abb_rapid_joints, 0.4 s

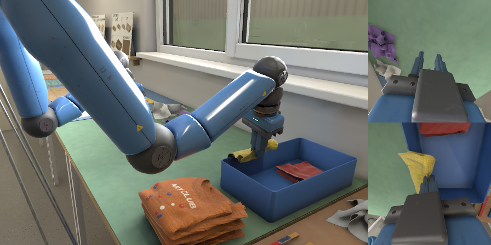R joints 2 24 95 13 -110 3, 592 -188 891, 15 20 -97, 2 -98 -20, 4. L joints 14 1 124 5 -107 -102, 464 297 876, 31 0 -95, -95 0 -31, 31. Torso joints 638. Base. Camera 41 -688 1209, 51 80 -32, 84 -54 0
T_ROB_R: MoveAbsJ [2.1,24.2,94.5,12.8,-109.8,3.0], vmax, fine, tool0;
T_ROB_R: g_MoveTo 4.3;
T_ROB_L: MoveAbsJ [14.5,0.8,123.5,4.7,-107.0,-102.3], vmax, fine, tool0;
T_ROB_L: g_MoveTo 31.4;
Set_torso [638.4];
Set_base [0.0,0.0,0.0];

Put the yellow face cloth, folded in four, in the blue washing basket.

T_ROB_R: MoveAbsJ [4.8,24.9,91.1,13.0,-109.6,0.3], vmax, fine, tool0;
T_ROB_R: g_MoveTo 5.7;
Set_base [-0.1,0.0,0.0];
